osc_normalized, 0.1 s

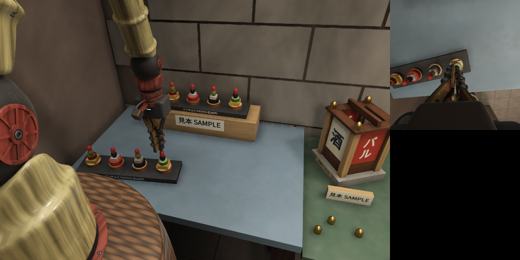R 540 112 122, 1 0 -100, 1 -100 0, 0. Base. Camera -77 -282 685, 75 32 -58, 36 -93 -5

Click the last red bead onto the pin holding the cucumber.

[-0.006, -0.001, 0.004, 0.001, -0.004, 0.000, 0.52, 0.000, 0.000, 0.000]
